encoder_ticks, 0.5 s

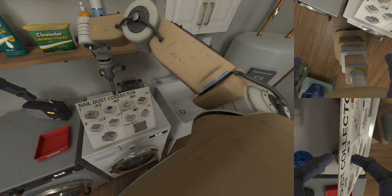R joints 116 2 -140 50 -70 54 -22, 503 -226 291, -6 3 -100, -92 39 7, 28, tips 0 -24 144, 0 21 145. L joints 156 -10 -146 73 -32 80 -87, 398 95 486, 0 0 -100, 0 -100 0, 126, tips 0 75 146, 0 -74 147. Torso joints 625. Base. Head -45 44. Camera 75 -59 648, 51 -51 -70, -71 -71 0
3372,2072,451,2615,1254,2668,1793,28,0,-24,144,0,21,145,3823,1933,383,2883,1687,2953,1061,126,0,75,146,0,-74,147,625,0,0,2048,1537,2549

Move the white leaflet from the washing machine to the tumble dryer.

3332,2101,508,2654,1269,2582,1827,36,0,-27,146,0,26,147,3824,1933,383,2883,1687,2953,1061,126,0,75,146,0,-74,147,625,0,0,2048,1537,2549
